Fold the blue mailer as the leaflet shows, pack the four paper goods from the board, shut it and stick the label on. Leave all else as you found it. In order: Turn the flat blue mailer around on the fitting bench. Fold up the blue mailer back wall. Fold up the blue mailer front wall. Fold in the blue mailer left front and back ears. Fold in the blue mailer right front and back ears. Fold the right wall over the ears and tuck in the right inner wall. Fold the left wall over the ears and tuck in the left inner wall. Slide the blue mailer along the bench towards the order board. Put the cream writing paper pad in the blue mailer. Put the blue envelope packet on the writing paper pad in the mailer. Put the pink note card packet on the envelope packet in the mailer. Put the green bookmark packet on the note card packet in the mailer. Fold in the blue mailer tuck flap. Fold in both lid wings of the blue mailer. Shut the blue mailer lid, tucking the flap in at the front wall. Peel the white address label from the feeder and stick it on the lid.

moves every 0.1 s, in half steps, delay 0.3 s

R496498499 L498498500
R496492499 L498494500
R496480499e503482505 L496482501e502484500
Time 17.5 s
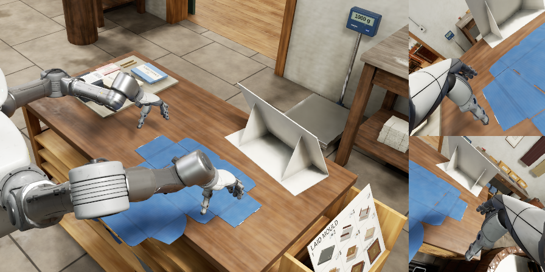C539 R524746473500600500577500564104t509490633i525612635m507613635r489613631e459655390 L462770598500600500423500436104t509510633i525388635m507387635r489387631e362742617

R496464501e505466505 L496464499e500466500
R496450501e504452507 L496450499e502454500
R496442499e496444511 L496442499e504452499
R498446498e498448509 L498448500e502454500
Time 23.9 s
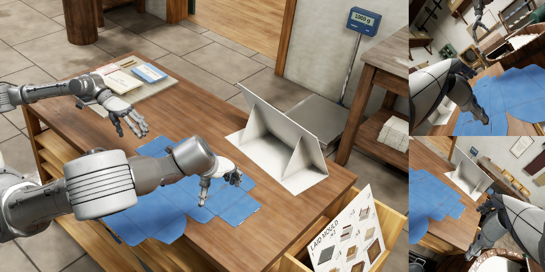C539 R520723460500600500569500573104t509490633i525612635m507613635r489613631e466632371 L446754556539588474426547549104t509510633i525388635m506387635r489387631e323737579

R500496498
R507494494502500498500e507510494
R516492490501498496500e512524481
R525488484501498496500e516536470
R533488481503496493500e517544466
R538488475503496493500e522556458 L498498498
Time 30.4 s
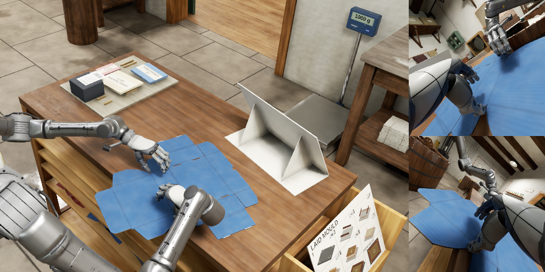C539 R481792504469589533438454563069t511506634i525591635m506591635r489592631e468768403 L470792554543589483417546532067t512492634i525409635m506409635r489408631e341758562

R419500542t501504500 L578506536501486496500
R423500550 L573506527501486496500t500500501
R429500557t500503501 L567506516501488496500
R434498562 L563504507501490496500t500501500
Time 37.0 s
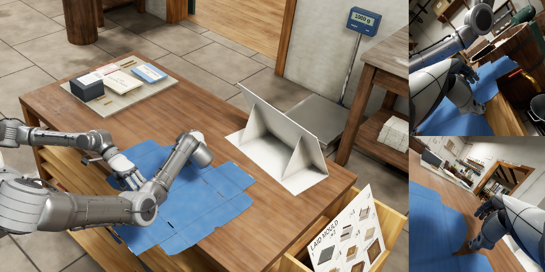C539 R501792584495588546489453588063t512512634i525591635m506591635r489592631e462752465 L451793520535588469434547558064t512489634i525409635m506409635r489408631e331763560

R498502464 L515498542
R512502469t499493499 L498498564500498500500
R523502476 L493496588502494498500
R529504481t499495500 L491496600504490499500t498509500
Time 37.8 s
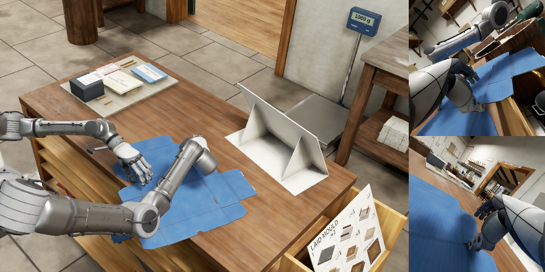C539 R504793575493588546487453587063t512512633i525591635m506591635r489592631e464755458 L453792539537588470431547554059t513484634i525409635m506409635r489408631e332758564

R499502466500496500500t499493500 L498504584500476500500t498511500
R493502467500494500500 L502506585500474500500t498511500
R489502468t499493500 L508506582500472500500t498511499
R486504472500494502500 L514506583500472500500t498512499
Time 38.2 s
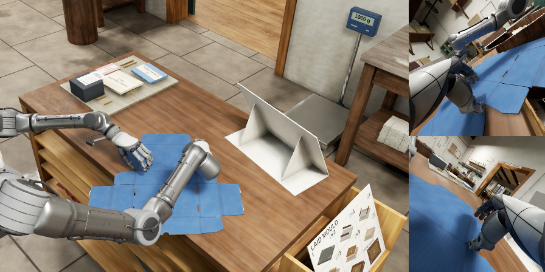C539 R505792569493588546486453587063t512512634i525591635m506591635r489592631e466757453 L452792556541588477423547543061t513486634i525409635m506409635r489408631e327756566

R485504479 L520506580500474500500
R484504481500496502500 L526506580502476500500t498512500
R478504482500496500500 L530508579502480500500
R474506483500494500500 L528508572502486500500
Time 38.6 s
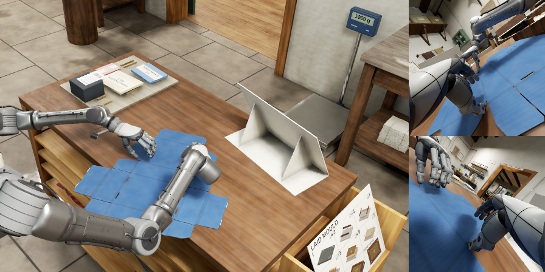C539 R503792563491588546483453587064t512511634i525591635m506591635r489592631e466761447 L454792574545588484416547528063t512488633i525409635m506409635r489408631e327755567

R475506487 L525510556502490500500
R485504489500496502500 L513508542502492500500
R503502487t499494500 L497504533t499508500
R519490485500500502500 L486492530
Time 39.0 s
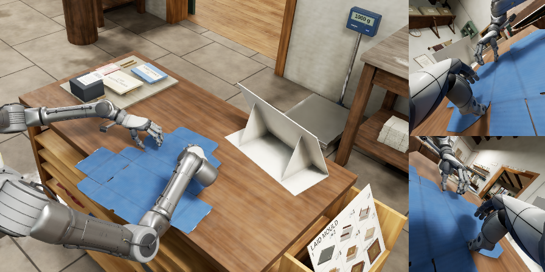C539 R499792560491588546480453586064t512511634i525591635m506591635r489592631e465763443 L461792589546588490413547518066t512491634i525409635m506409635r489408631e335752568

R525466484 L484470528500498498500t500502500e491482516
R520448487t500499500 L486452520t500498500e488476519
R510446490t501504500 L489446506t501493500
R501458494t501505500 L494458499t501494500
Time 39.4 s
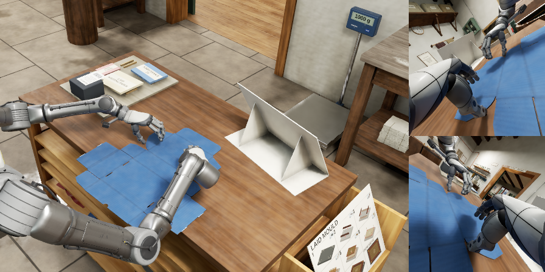C539 R501791558489588546480453586069t511506634i525591635m506591635r489592631e466764441 L460791597546589492413546515072t511497634i525409635m506409635r489408631e337750569

hold
R498494500 Lt500498500
Rt500501500
hold
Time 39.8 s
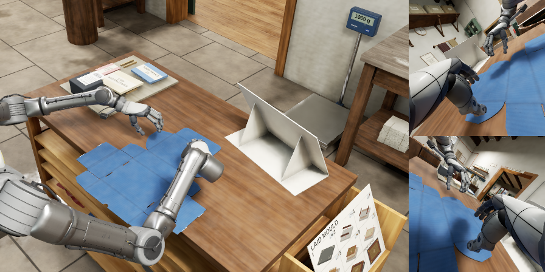C539 R503782557490588546480453586065t512509634i525591635m506591635r489592631e469762440 L459782599546588492413547514066t512491634i525409635m506409635r489408631e334746573

hold
hold
R499496496 L497496497
hold
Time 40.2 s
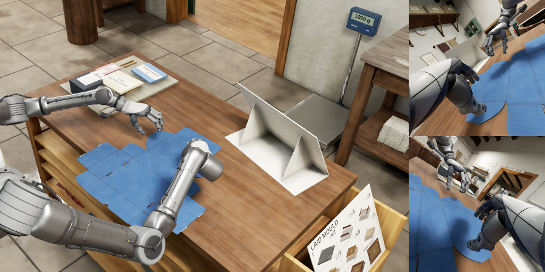C539 R503782557489588546480453586064t512510634i525591635m506591635r489592631e469762440 L459782599546588492413547515065t512490634i525409635m506409635r489408631e334746573

hold
L499498496
hold
R497498495t500499500i500502500m500501500r500501500 L495496497t500501500i500498500m500499500r500499500
R480494482502492491500t499496500i500505500m500505500r500505500 L479490498489494498500t499504500i500495500m500495500r500495500
R456492467506484480500t499492500i500508500m500508500r500508500 L455484502476488495500t499508500i500491500m500492500r500492500
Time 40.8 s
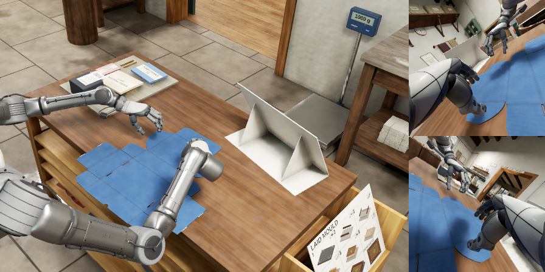C539 R503781557489588546480453586064t512510634i525591635m506591635r489592631e469762440 L459782599546588492413547515065t512490634i525409635m506409635r489408631e334746573

R424488445509472467500t498490500i500510500m500510500r500510500e482534445 L425476504459480493500t498510500i500490500m500490500r500490500
R402484427513462456500t498490500i500511500m500511500r500510500 L403466507444474490500t498511500i500490500m500490500r500490500
R390484418514456452500t498490500i500511500m500511500r500510500 L393464507438472489500t498511500i500490500m500489500r500490500
R390486418514454452500t499491499i500508500m500510500r500509500 L395468507437472491500t499509499i500492500m500490500r500491500
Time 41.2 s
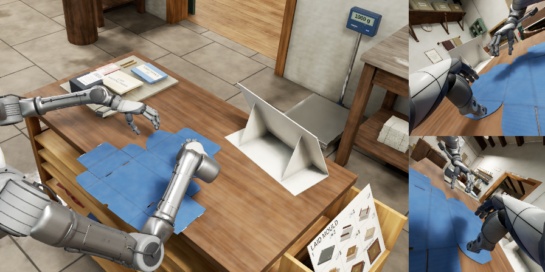C539 R498781552494588547470453583077t511504634i525597635m506598635r489598631e469764436 L453780599549586485413550504078t511496634i525402635m506402635r489401631e329747573

R392488417514454452500i500505500r500506500 L407474506438472495500i500495500m500494500r500494500
R394490417514454452500e491510422 L419480506436472500500e422488489
R396494420514456452500e488508427 L435484504435474504500e436478498
R402504429519460455500e484508430 L447490503437476510500
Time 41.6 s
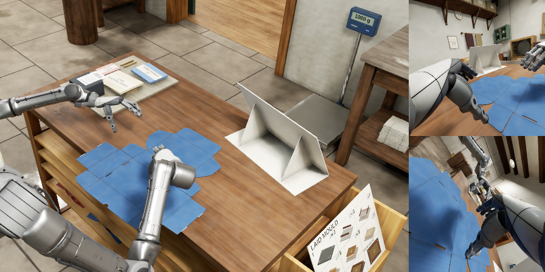C539 R476777537509582556432464564104t509492633i525611635m506612636r489611632e465771418 L432772600559571462419548465104t509509633i525389635m507388636r489388632e308750570

R431538458531472463500e460520431 L464498502438478516500
R464574487543484472500e435532437 L476502503439480520500
R487600505547492479500e431530446 L486506503437480522500
R498604509542496487500e448520460 L492508502438482524500
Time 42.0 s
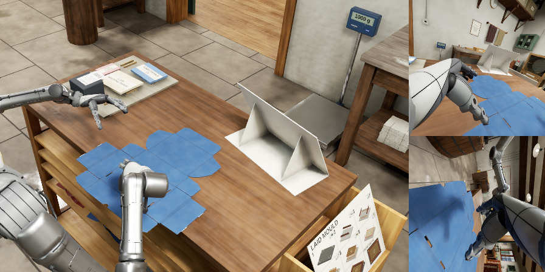C539 R456777523518569570409485538104t509490633i525611635m506613636r489613632e461773402 L420769601565553445428521434104t509510633i525390636m507388636r489387632e292746569

R501578504526500488500 L500508502438484524500
R502542500510502490500 L507508503438486524500
R500514498499500488500 L517508504438490524500
R500504498497500486500 L528506506437492522500
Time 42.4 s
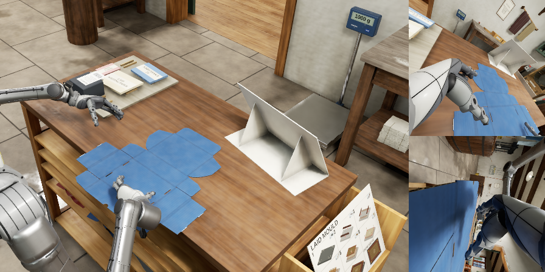C539 R454795525521543588405488529104t509490633i525611635m506613636r489613632e449779390 L417770601566536434438477425104t509510633i525390636m507387636r489387632e290739572

R500504498495500485500 L540508505435494521500
R500504498494500483500i503501500 L548510506435498521500
R500504498494500483500i504501500 L557510508434500519500
R500504498497500484500i504501500 L559508507436500518500
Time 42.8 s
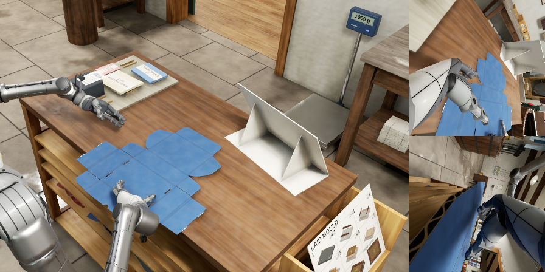C539 R454798525526540588405496529104t509490633i522612635m506613636r489613632e447780389 L422771602567514427450436442104t509510633i525390636m507387636r489387632e297736576

R500504498497500486500i505500500 L550506503448500514500
R500504498495500489500 L537504500461500511500
Ri506499501 L520502500479500507500
hold
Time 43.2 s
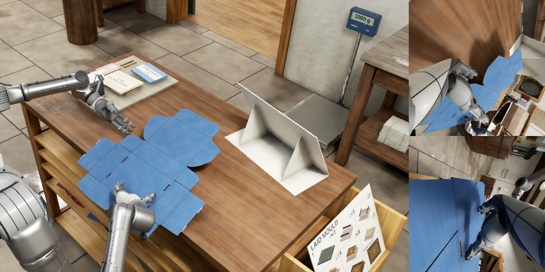C539 R454798525530539587405507529104t509490633i522613634m506613636r489613632e446780390 L433773604567488427460411478104t509510633i525390636m507387636r489387632e318738579

Ri507498501
hold
Ri507499501
hold
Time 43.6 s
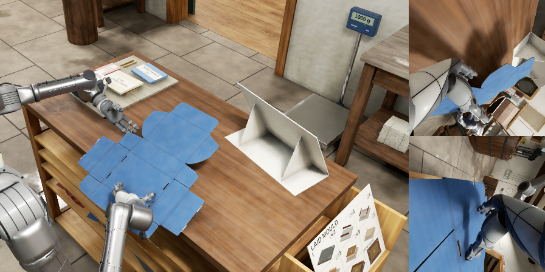C539 R453798524531539587405510529104t509490633i523613635m506613636r489613632e445781390 L437773604568480429464407491104t509510633i525390636m507387636r489387632e328738578

L502498498
L504498499
hold
Rt500501500 L502498498
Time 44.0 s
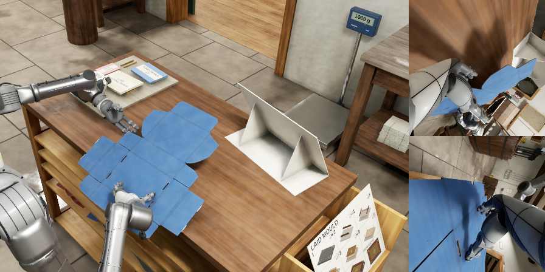C539 R453798525531539587405510529104t509489633i524613635m506613636r489613632e445781390 L437773604568481429464407490104t509510633i525390636m507387636r489387632e328738578

Ri506498501
hold
Rt500502501i507498501 L507498492
Rt500503501 L519498484
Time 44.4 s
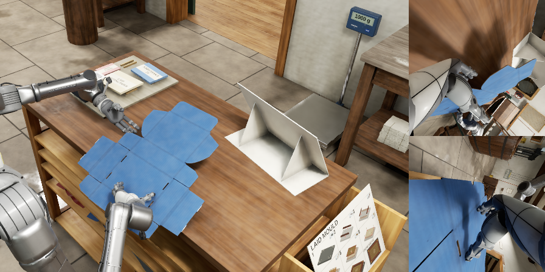C539 R453798525531539587405510530104t509489633i524613635m506613636r489613632e445781390 L437773604568481429464407490104t509510633i525390636m507387636r489387632e328738578

L534498470
Rt501504500 L550498456
L558498448
Ri506498501 L564498445e529506494
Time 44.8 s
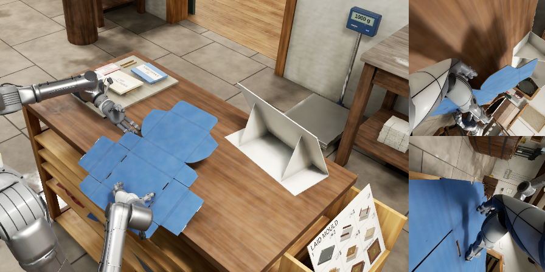C539 R453798525531539587405510530104t509489633i525612635m506613636r489613632e445781390 L439773602568481429464407490104t509510633i525390636m507387636r489387632e329738578

Rt501505501 L555492451502502502500e531494499
Ri505497501 L533476464507512505500e530480506
L513464477510518506500e525470511
L503466485510516506500
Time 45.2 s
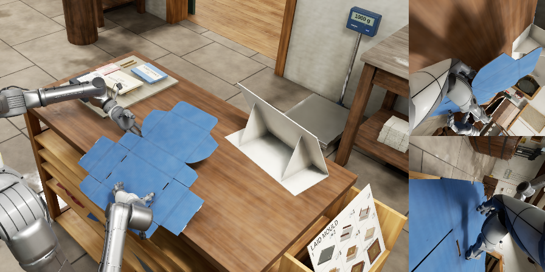C539 R453798524531539587405510530104t509491632i525613635m506613636r489613632e445781390 L451773592568481429464407490104t509510633i525390636m507387636r489387632e333740577

R500508500498500500500 L499476488511512502500i500497499
R502508500499500506500i505496501 L493486485517506492500
R503510497501498516500i504496501 L485494477527502482500
R503512497503498524500i503496501 L477500468537498473500i500498499
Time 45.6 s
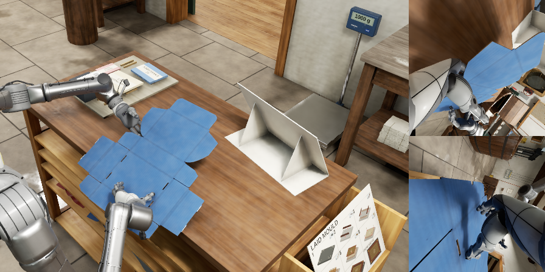C539 R453798524531539587405511530104t509491633i526613635m506613636r489613632e445781390 L454767587561488421466407488104t509510633i525390636m507387636r489387632e337735579

R504514499505500530500i501496502 L473506461543498470500
R503518497506500536500 L473514459541500471500i500499500
R505520497506500536500i499497501 L472518457539502471500
R503518497504502526500i499498501 L472514455541506471500
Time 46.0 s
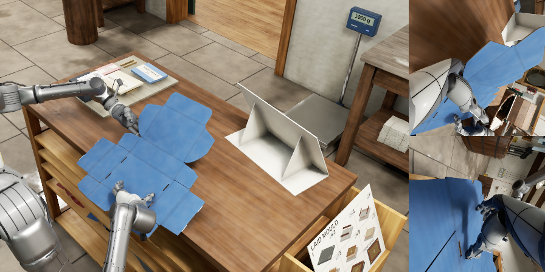C539 R453797525527539588404500529104t509491633i529612635m506613636r489613632e447780389 L450767583559497419453417470104t509510633i525387635m507387636r489387632e329737579

R501518496500502518500i499498501 L470504455539508471500i501501500
R499516496i499498501 L473498463532506477500i501502501
L484498473521504485500m500502500r500502500
Ri499501500 L495498485r500502500
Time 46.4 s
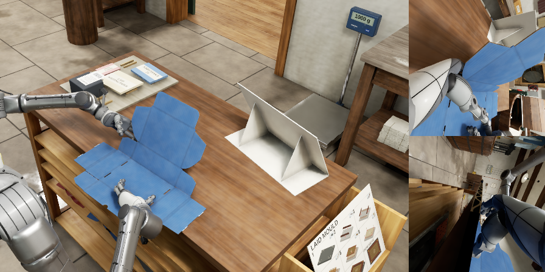C539 R454797525521539590405485529104t509492633i527611635m506613636r489613632e449778389 L444771575557509418437440450104t509510633i525386634m506386635r488385631e316743576

Ri499501500 L501500494502502498500i500502501m500502500
Ri499501500
Ri499502499 Li499502501
L503498495
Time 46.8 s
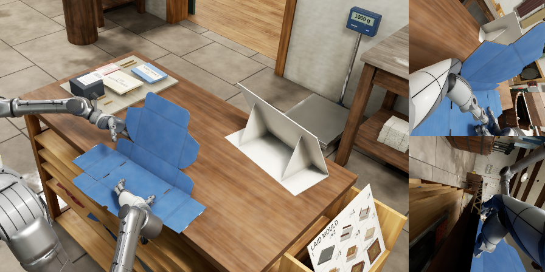C539 R454797525521539590405485529102t509493633i526610636m506613636r489613632e450778388 L441771571556515419431453444104t509510633i525386634m506387635r488387631e309746574

Lm500500501
Lr500499500
L501500496
L496502491509506496500m500500499
L488506484521514491500
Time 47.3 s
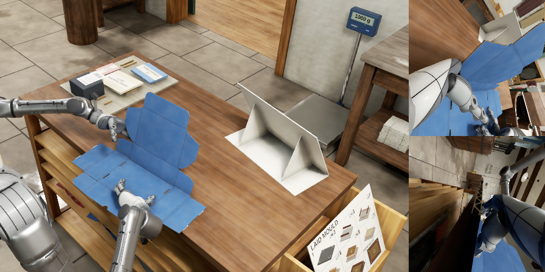C539 R454797525521539590405485529101t509494633i524608636m506613636r489613632e449778388 L441771571556514418431453445104t509510633i524388635m506387636r488387631e309746573

Rt500501500 L480512474536524486500r500501500
L472516465547534481500i500502501m500501500
L468520468549544483500
L470522476548550485500i500503501m500502501
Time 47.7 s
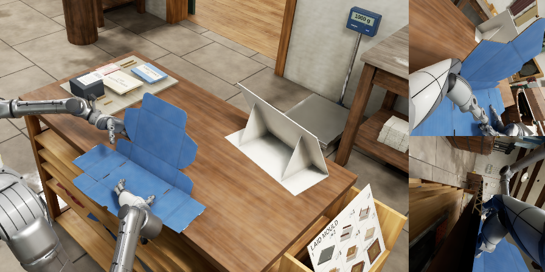C539 R454797525521539590405485529101t509493633i524608636m506613636r489613632e449778388 L439772569552520417426462445104t509510633i525387635m507386635r488386631e308747573

L479522488544556488500
L483522496541560491500
L489518505538562494500
L494518511538562496500
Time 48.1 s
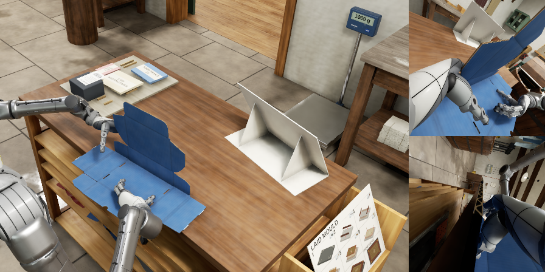C539 R454797525521539590405485529101t509493633i524608636m506613636r489613632e449778388 L431777564530543415408490462104t509510633i526388635m507387635r488387631e308748572

L501518514538560496500i499502501
L503518514539560493500m500499500e582464517
L505518511541558491500i498502501e574466512
L508518508543556489500e567470508
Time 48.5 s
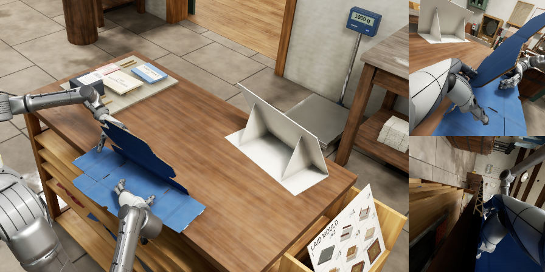C539 R454797525521539590405485529101t509493633i524608636m506613636r489613632e449778388 L428782566498565424400500503104t509510633i526388635m507388636r488387631e321745575

L509524502546552484500i498504501
L507530496547546479500i499503501
L500532492539534481500
L498530490528520486500
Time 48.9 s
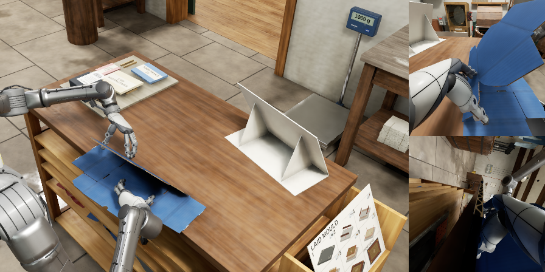C539 R454797525521539590405485529101t509494633i524608636m506613636r489613632e449778388 L429787570479585451409502542104t509510633i524388635m507387636r488387631e335739577

L495530489515510495500i499502501
L497526488509506502500
Li501505502
Li501506502
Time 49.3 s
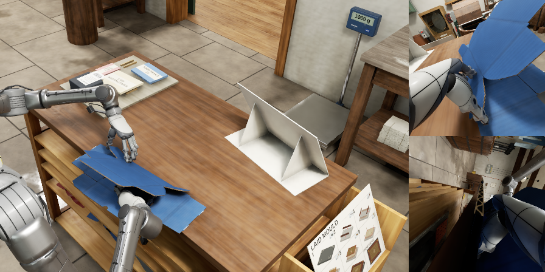C539 R454797525521539590405485529101t509493633i524608636m506613636r489613632e449778389 L429790571486596475420504560104t509510633i524385634m507387636r488387631e336739577

L501512494497496515500i501507502
L500500498488490521500
L498488500477478526500
L494478501467466528500i501504501
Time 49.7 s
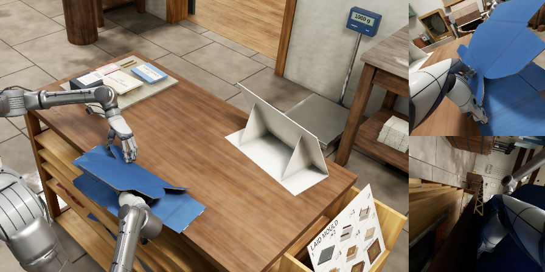C539 R454797525521539590405485529101t509493633i524608636m506613636r489613632e449778389 L429791571487596475421505561104t509510633i524386634m507387635r488387631e335740577

L491476498460456525500
L490478494459450519500i502498499
L491480488462448514500i502494499
L495480485463446510500i502492498e436520496
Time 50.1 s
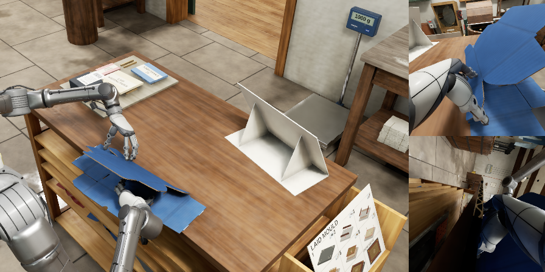C539 R454797524521539590405485529100t509494633i524608636m506613636r489613632e449778388 L429787570479586454411502545104t509511633i524395637m507387636r488387631e338739577

L499482484465444508500i501493498
L500484484464444506500i500496499
L505482487464444506500
L508482490462444506500
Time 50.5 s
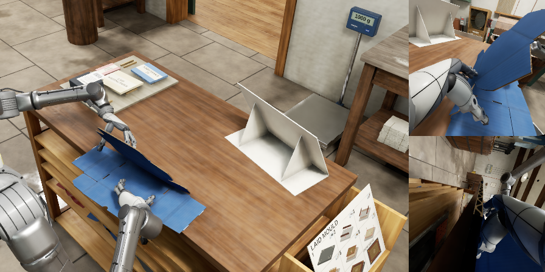C539 R454797525521539590405485529101t509493633i524608636m506613636r489613632e449778388 L428783567494568427400500509104t509510633i526389635m507387636r488387631e327742576

L515482495461444509500
L523480501461446509500
L529480512459454511500
L533484521460462513500i499500500
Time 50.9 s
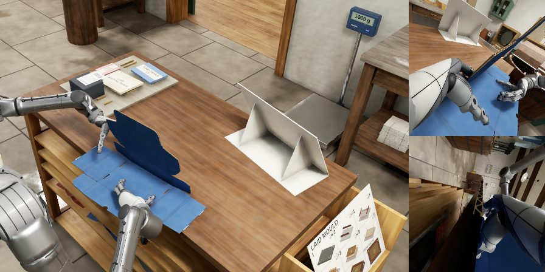C539 R454797525521539590405485529101t509493633i524608636m506613636r489613632e449778388 L430778564522549416405492470104t509510633i525387635m507387636r488387631e313747573

L535486529460468513500
L536486531460470515500
L534490533461476519500e526482515
L532494536464482520500
